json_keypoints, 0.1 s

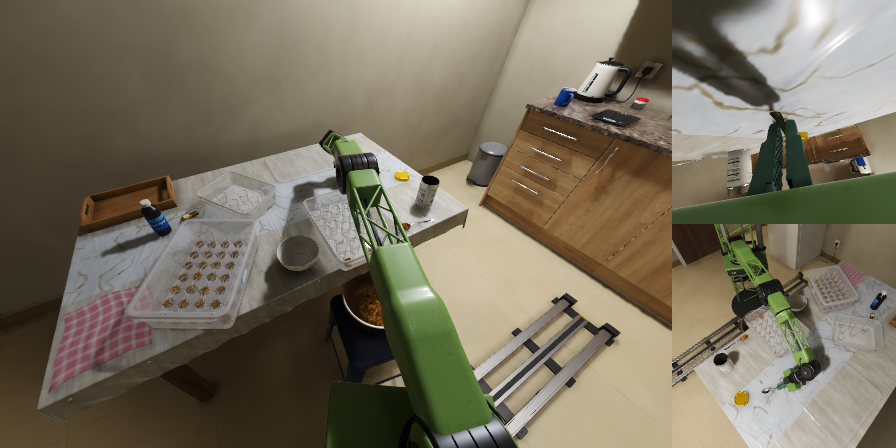R 1167 145 27, 7 -69 -72, 100 10 0, 7. Base. Camera 22 201 762, 71 5 -70, 8 -100 0
{"arm": {"points": [1158.6, 228.3, 113.1, 1153.4, 144.1, 26.7, 1180.1, 146.7, 26.8]}, "base": [0.0, 0.0, 0.000]}

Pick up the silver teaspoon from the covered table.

{"arm": {"points": [1151.5, 219.2, 149.5, 1150.2, 137.6, 60.9, 1170.1, 139.7, 61.0]}}
